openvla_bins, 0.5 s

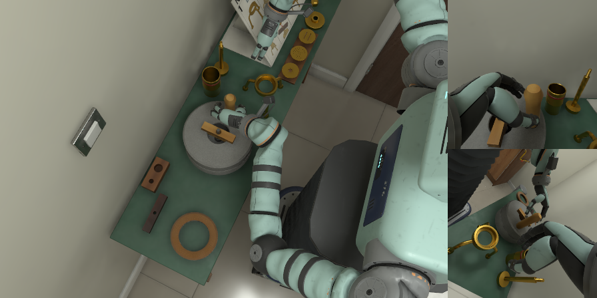R 109 -282 1301, -12 24 96, -47 84 -26, 32, tips 13 17 105, 18 62 106, 3 61 105. L 16 -119 1281, 0 -41 91, 100 2 1, 47, tips 13 -9 105, 18 -68 105, 3 -69 105. Camera 2119, 0 -30 -95

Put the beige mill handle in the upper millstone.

128 128 128 128 128 128 103 128 128 128 128 128 128 128 128 128 128 177 79 128 128 128 255 128 139 127 128 117 127 128 117 128
